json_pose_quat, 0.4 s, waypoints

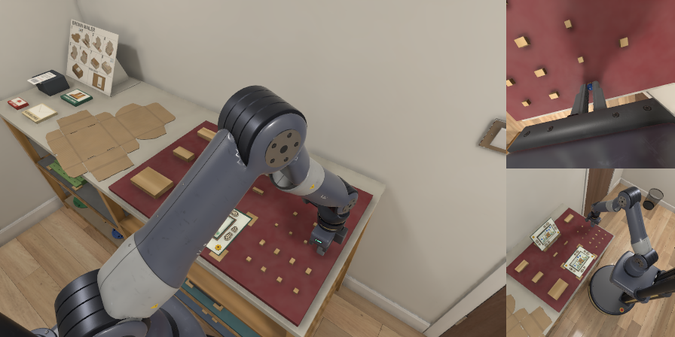R 524 -178 39, 0 0 -100, 100 -1 0, 11. Base. Camera 61 -285 764, 58 43 -69, 59 -81 -1
{"arm": {"position": [0.524, -0.178, 0.039], "rotation": [0.001, 0.710, 0.704, 0.001], "gripper": 0.011}, "base": [0.000, 0.000, 0.000]}

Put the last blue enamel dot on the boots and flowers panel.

{"arm": {"position": [0.524, -0.178, 0.041], "rotation": [0.001, 0.708, 0.706, 0.000], "gripper": 0.008}}
